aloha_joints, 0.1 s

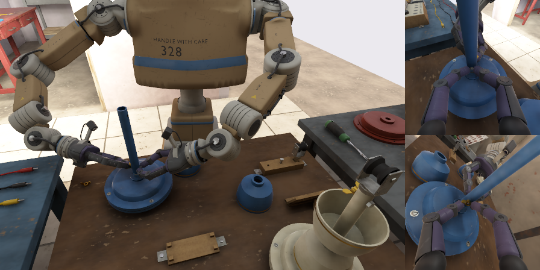R joints 43 55 -59 87 -28 39 89, 444 -180 825, 25 95 -20, 73 -5 68, 12, tips 0 -24 145, 0 4 144. L joints 79 -2 -99 45 -27 43 144, 447 -131 820, -18 -87 -45, -98 20 0, 5, tips 0 9 146, 0 -12 146. Torso joints 394. Base. Camera 889 9 1263, -79 3 -61, 4 100 1
[1.378, -0.040, -1.736, 0.789, -0.475, 0.754, 2.517, 0.04, 0.000, 0.009, 0.146, 0.000, -0.012, 0.146, 0.753, 0.961, -1.035, 1.520, -0.480, 0.684, 1.552, 0.09, 0.000, -0.024, 0.145, 0.000, 0.004, 0.144, 0.394, 0.000, 0.000, 0.000]

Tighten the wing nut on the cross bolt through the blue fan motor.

[1.378, -0.039, -1.736, 0.791, -0.475, 0.753, 2.516, 0.00, 0.000, 0.000, 0.142, 0.000, 0.001, 0.141, 0.724, 0.931, -0.962, 1.482, -0.564, 0.684, 2.012, 0.07, 0.000, -0.023, 0.145, 0.000, 0.002, 0.143, 0.394, 0.000, 0.000, 0.000]
